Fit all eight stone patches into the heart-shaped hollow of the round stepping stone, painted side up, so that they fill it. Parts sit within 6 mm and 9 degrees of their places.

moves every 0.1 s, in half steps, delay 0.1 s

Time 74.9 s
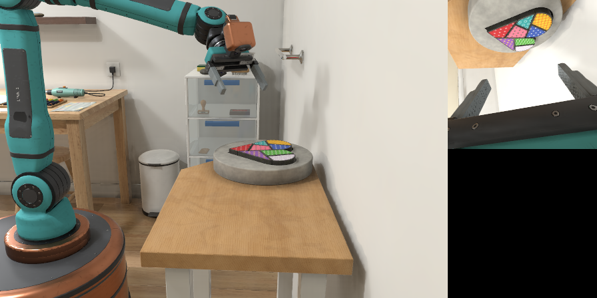C517 R514538498537564432588500547110

hold
hold
hold
hold
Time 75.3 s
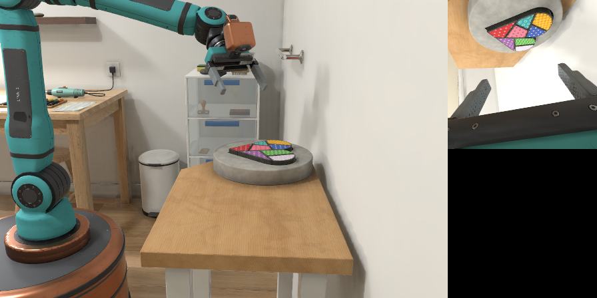C517 R514538498537564432588500547110

done
